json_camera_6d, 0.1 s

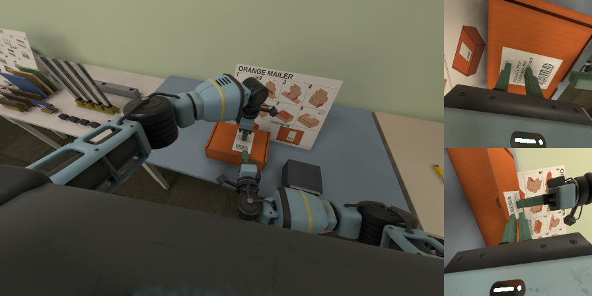R 86 27 564, 6 -68 73, 5 -73 -68, 6. L 100 -55 636, 1 58 82, -28 78 -55, 28. Base. Head 10 55. Camera 1339, 0 -57 -82
{"right": {"position": [0.086, 0.027, 0.564], "rotation": [-0.997, -0.077, 0.007, 0.052, -0.731, -0.680], "gripper": 0.006}, "left": {"position": [0.100, -0.055, 0.636], "rotation": [0.960, 0.226, -0.167, -0.281, 0.784, -0.554], "gripper": 0.028}, "base": [0.000, 0.000, 0.000], "head": [0.180, 0.959]}

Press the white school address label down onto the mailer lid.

{"right": {"position": [0.138, 0.040, 0.540], "rotation": [-0.997, -0.077, 0.009, 0.050, -0.730, -0.682], "gripper": 0.008}, "left": {"position": [0.095, -0.050, 0.617], "rotation": [0.960, 0.225, -0.168, -0.281, 0.779, -0.561], "gripper": 0.028}, "base": [0.000, 0.000, 0.000], "head": [0.180, 0.959]}
